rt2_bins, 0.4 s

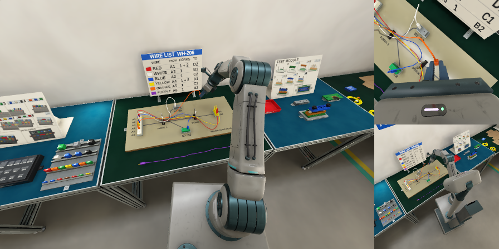R 726 73 1020, 17 41 -89, 87 -49 -6, 11. Base. Camera -1 152 1604, 62 2 -78, 3 -100 0

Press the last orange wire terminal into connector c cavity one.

0 87 153 132 91 148 90 243 128 128 128
